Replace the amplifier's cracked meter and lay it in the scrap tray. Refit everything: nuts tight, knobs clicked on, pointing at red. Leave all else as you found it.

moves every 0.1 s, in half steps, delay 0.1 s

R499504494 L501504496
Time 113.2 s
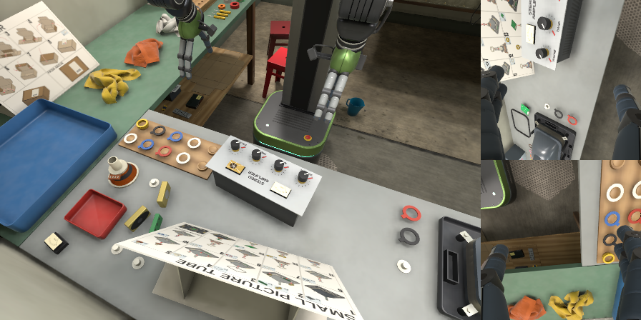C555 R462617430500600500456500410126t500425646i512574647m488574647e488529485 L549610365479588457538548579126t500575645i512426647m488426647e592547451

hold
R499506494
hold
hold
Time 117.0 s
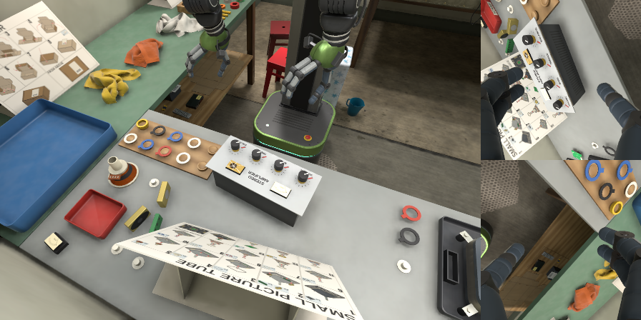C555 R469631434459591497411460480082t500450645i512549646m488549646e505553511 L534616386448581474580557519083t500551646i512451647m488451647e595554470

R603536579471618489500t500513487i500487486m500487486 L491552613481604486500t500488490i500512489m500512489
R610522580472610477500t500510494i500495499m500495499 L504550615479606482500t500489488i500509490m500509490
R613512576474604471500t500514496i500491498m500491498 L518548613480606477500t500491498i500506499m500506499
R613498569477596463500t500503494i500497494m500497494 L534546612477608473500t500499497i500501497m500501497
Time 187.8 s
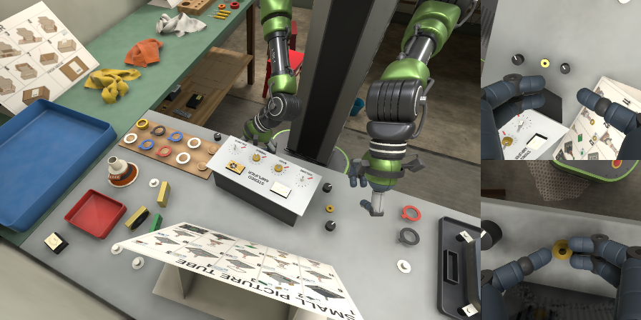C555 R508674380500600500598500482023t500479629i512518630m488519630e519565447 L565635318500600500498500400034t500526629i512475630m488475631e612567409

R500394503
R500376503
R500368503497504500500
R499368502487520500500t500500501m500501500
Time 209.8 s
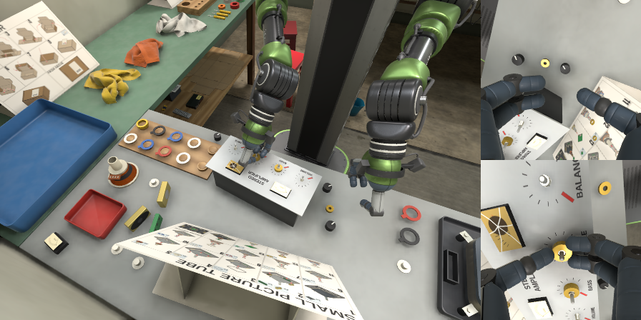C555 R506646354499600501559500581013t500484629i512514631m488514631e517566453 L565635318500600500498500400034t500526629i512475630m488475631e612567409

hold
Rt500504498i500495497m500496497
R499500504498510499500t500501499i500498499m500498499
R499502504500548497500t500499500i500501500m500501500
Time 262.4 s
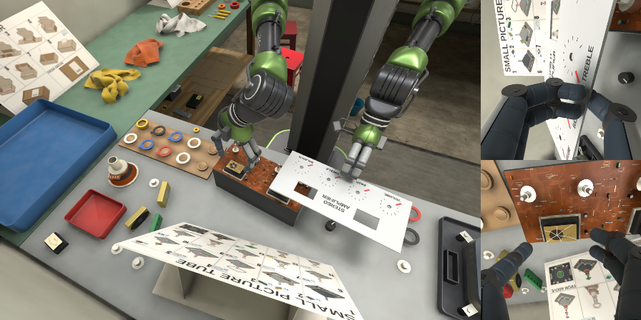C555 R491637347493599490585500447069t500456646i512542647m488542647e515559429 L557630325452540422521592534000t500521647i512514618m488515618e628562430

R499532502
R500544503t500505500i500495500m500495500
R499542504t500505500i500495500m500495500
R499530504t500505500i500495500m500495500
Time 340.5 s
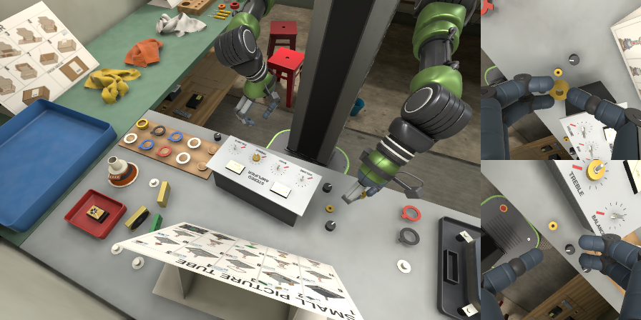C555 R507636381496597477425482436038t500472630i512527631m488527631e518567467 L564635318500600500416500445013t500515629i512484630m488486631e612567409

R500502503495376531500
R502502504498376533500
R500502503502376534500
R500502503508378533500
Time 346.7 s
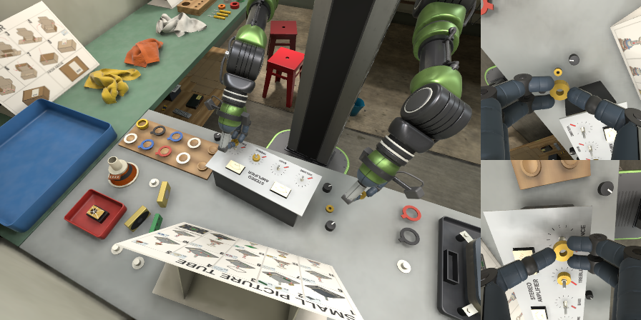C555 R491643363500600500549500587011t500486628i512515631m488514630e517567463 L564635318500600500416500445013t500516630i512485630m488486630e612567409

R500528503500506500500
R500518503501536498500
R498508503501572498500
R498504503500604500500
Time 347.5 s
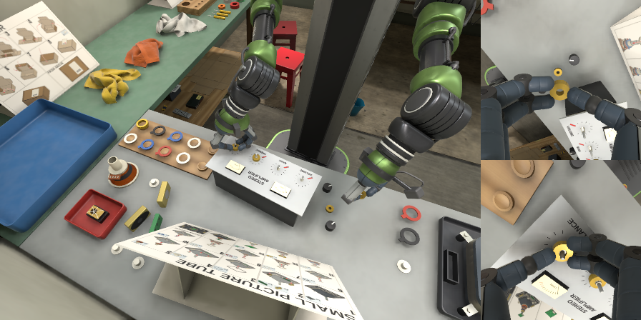C555 R490646363501600499599499514011t500486628i512515631m488514630e516565451 L564635318500600500416500445013t500516630i512485630m488486630e612567409

R498502503502642501500
R499502504503642500500
R499502504503642500500
R498502506503642500500
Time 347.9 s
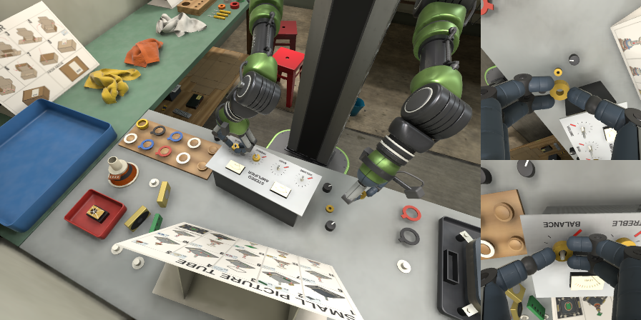C555 R490646364500600499577499437011t500486628i512515630m488514630e514562436 L564635318500600500416500445013t500516630i512485630m488486630e612567409

R499502504503642500500
R499502504501644498500
R501502506501644498500
R501502506501644498500
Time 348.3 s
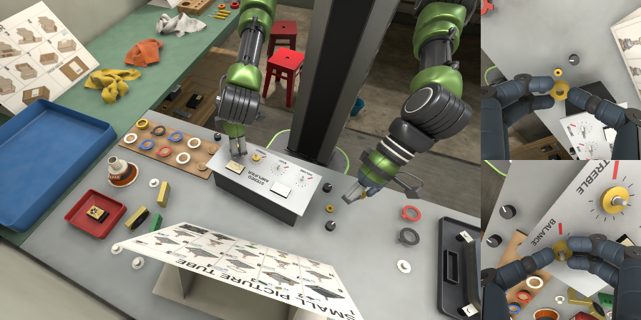C555 R491646364499600499505499400012t500485629i512515630m488513630e509558427 L565635318500600500416500445013t500516630i512485630m488486630e612567409

R502502504501642496500
R502502504501642496500
R502502504500642497500
R502502504500642497500
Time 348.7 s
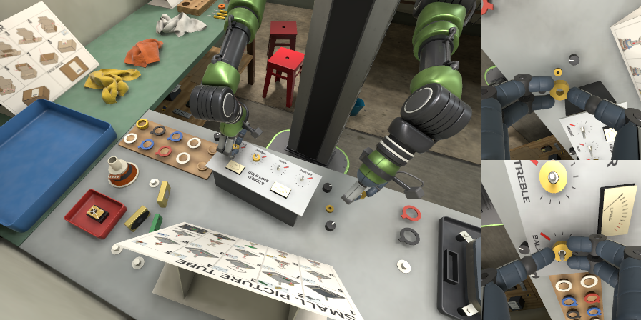C555 R491646364499600500430499428012t500485629i512515630m488514630e505558430 L564635318500600500416500445013t500516630i512485630m488486630e612567409

R503502502500644497500
R502502501498644496500
R502502501498644496500
R502502501497642498500
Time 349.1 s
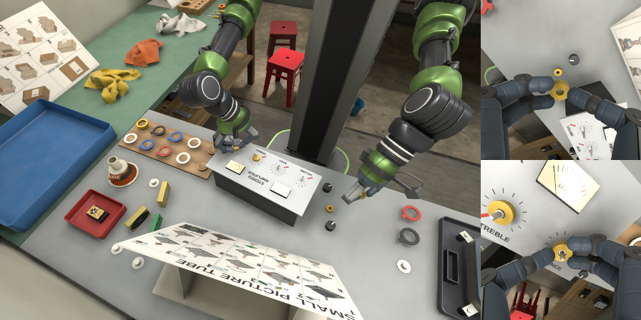C555 R491646364499600501400499503012t500485629i512515630m488514630e507563441 L564635318500600500416500445013t500516630i512485630m488486630e612567409

R500502500497642498500
R500502500497644498500
R500502500497644498500
R500502500497638500500
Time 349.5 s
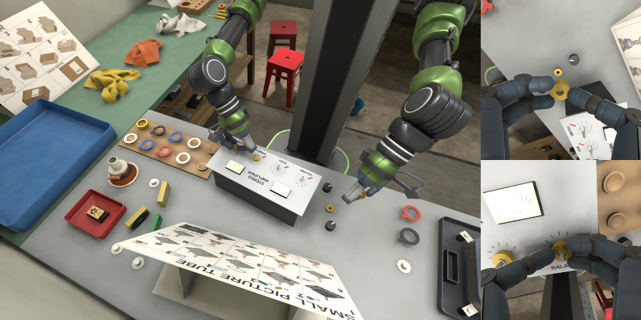C555 R491646364500600501435499576012t500485629i512515630m488514630e512566454 L564635318500600500416500445013t500516630i512485630m488486630e612567409

R499502502497626500500
R499502502497612500500
R500500500494580501500
R500500500
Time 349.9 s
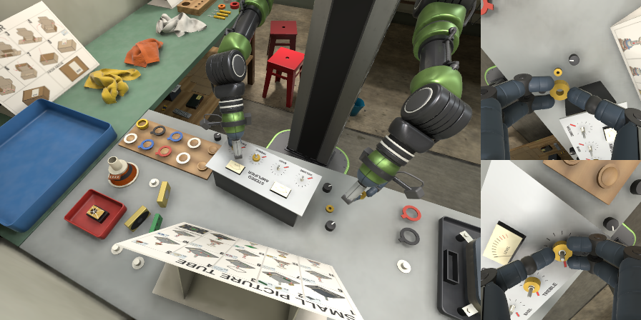C555 R491647363500600501496499600012t500485629i512515630m488514630e516566461 L564635318500600500416500445013t500516630i512485630m488486630e612567409

hold
hold
hold
R499500502500498500500t500504499i500495498m500496498
R498500503500490500500t500502499i500498499m500498499
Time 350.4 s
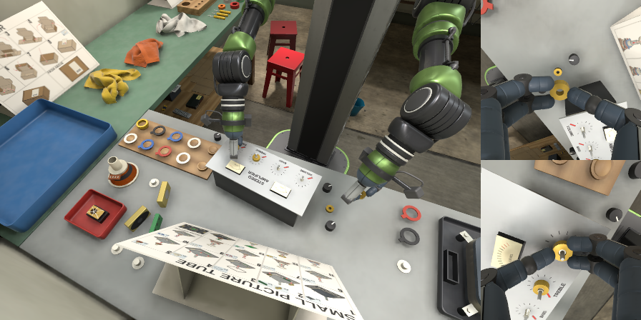C555 R491646363500600500503500600012t500485629i512515631m488514630e516567462 L564635318500600500416500445013t500516630i512485630m488486630e612567409

R496500505500460500500t500499500i500501500m500501500
R498500503500428500500t500498500i500502500m500502500
R499502504500396500500t500497500i500504500m500504500
R500502503498378499500t500496499i500505500m500505500
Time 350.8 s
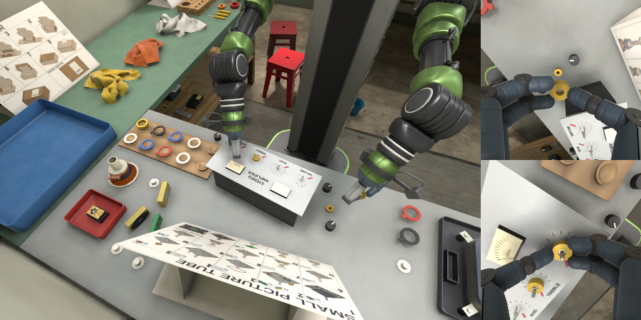C555 R491646363499600501478499597016t500483629i512516631m488515630e515566459 L565635318500600500416500445013t500516630i512485630m488486630e612567409

R500502503498366499500t500495500m500506500
R499500502498362499500t500496500m500504500
R499498502500360497500t500498500 Lt500495498i500505498
R499498502501360498500
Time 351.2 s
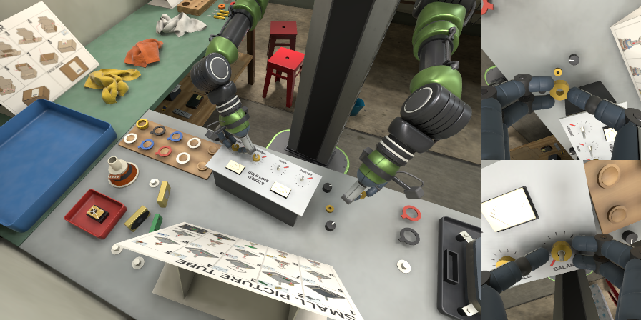C555 R491647364499600500416499554026t500478629i512520631m488521630e510565449 L564635318500600500416500445013t500516630i512485630m488486630e612567409

R499498502501360498500
R499500504501360498500
R499500504503360500500
R501500506502360501500
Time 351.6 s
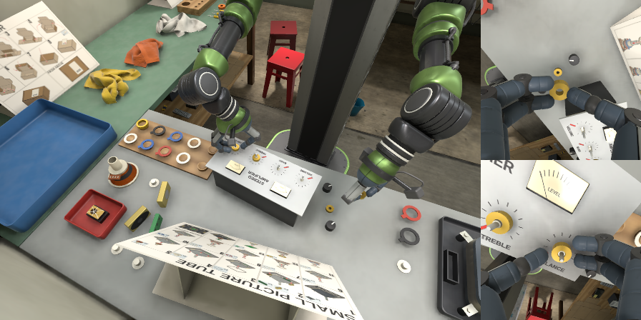C555 R491646363500600499403500476026t500478629i512521631m488521630e505561435 L564635318500600500416500445013t500515630i512484631m488486630e612567409

R499500504502360501500
R498500506502360501500
R499500504502360501500
R499500504502360501500
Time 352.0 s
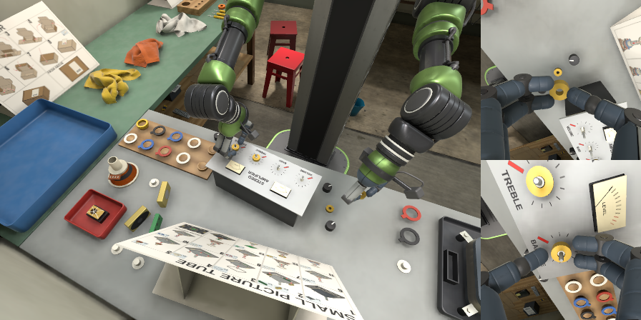C555 R491647364501600499451499413026t500478629i512521631m488521630e506557427 L564635318500600500416500445013t500515630i512484631m488486630e612567409

R499500504500362503500
R498500503500362503500
R499500504500360503500
R498500503500360503500
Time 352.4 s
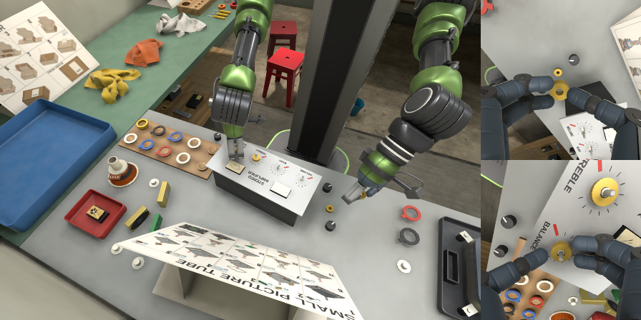C555 R491647364501600499530499405026t500478629i512521631m488521630e511559429 L564635318500600500416500445013t500515630i512484631m488486630e612567409

R499500504500360503500
R498500503499360502500
R499500502499360502500
R499502502499360502500
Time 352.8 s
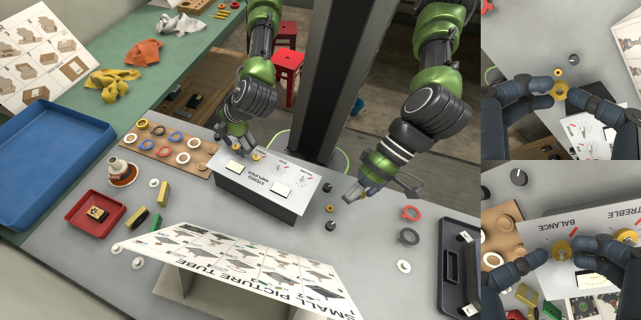C555 R491646364501600500590499457026t500478629i512521631m488521630e515563441 L564635318500600500416500445013t500515630i512484631m488486630e612567409

R500502503499360502500
R500502503497360500500
R500500503497366500500
R499500502496372499500
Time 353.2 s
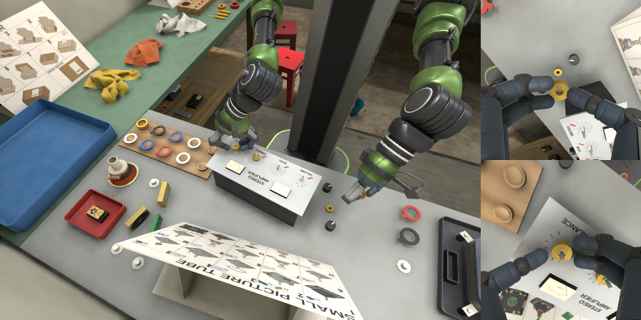C555 R491646364500600502593499537026t500478629i512521631m488521630e516566455 L564635318500600500416500445013t500515630i512484631m488486630e612567409

R500500500496388499500
R499500502496424499500
hold
R499502502
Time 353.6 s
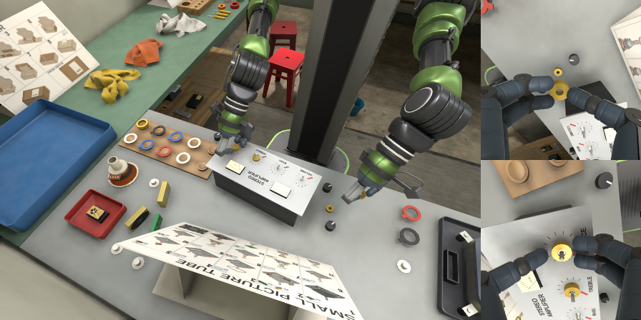C555 R491646364500600501557499582026t500478629i512521631m488521630e517567461 L564635318500600500416500445013t500515630i512484631m488486630e612567409

hold
hold
Ri500499500
R500500503498502499500t500504501i500495500m500495501
R500500503498504499500
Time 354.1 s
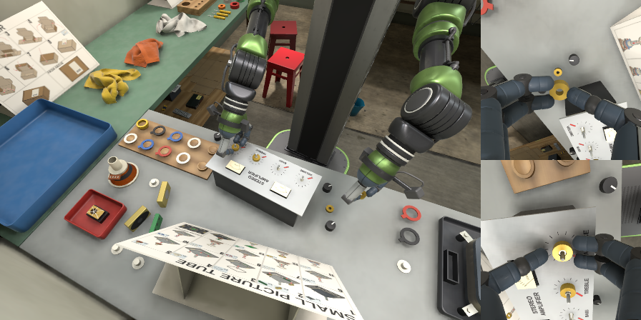C555 R491646363500600500555500584026t500478629i512520631m488521630e517567461 L564635318500600500416500445013t500515630i512484631m488486630e612567409

R499500504500506500500t500505500i500495500m500495500
R498500503500506500500t500505500i500495500m500494500
R498502503500506500500t500505500i500495500m500494500
R499502502500508500500t500501500i500495500m500499500
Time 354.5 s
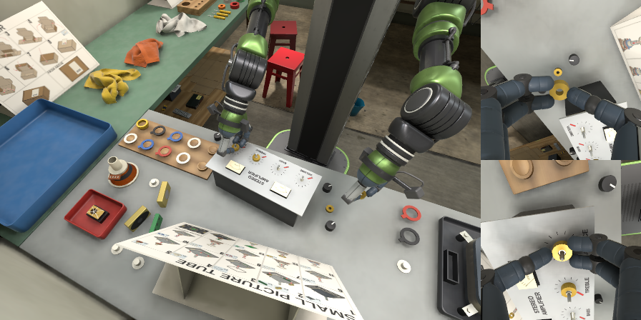C555 R491646363500600500557500582014t500483630i512514631m488515631e517567461 L564635318500600500416500445013t500515630i512484631m488486630e612567409

R500502503500526500500t500502498i500498498m500498498
R499502502500552500500t500505496i500496497m500496497
R499502502500586500500t500507496m500495497
R498502503500614500500t500505497m500496498
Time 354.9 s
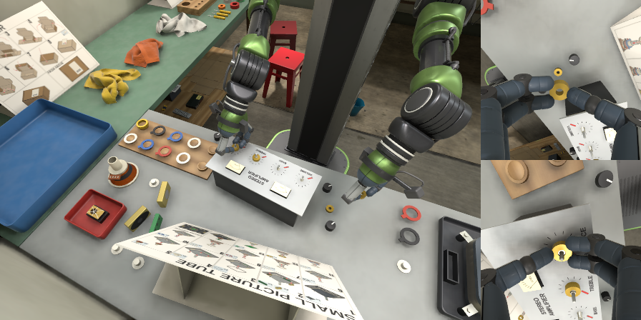C555 R491646364501600500572499570013t500484629i512514631m488514631e516566459 L564635318500600500416500445013t500515630i512484631m488486630e612567409

R498502503500634500500i500496498
R498502503499642502500t500506497m500495497
R500502503502644501500i500495497
R500500503502644501500
